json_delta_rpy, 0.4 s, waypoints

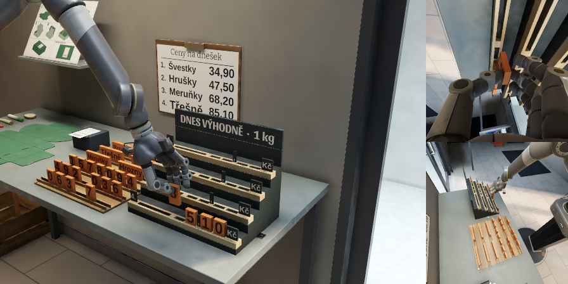R 553 -376 984, 28 -24 -93, 93 30 20, 8, tips 0 -1 171, 30 37 178, 0 31 179, -30 37 178. Camera -56 -1275 1517, 61 71 -34, 76 -65 0

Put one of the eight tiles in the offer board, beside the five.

{"arm": {"position": {"x": 6.7, "y": -16.2, "z": -31.2}, "rotation": {"roll": -0.3, "pitch": -0.5, "yaw": -0.1}, "grip": 0.00, "thumb": {"thumb_x": 0.0, "thumb_y": 0.5, "thumb_z": -1.1}, "index": {"index_x": 0.0, "index_y": -0.3, "index_z": -0.1}, "middle": {"middle_x": 0.0, "middle_y": -2.8, "middle_z": -0.8}, "ring": {"ring_x": 0.0, "ring_y": -0.3, "ring_z": -0.1}}}
